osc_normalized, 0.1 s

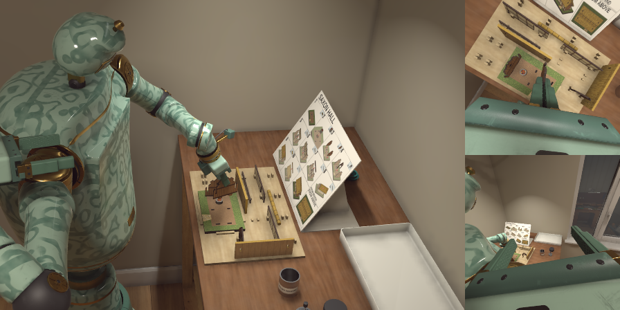R 108 -296 624, 84 53 -8, 53 -82 20, 110. L 359 288 150, 34 24 -91, 58 -82 0, 3. Base. Camera 500 -1187 1276, -7 82 -57, 99 11 5

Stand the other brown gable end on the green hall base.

[0.000, 0.000, 0.000, 0.000, 0.000, 0.000, -1.00, 0.007, -0.063, -0.065, 0.004, 0.002, -0.112, 0.99, 0.000, 0.000, 0.000]
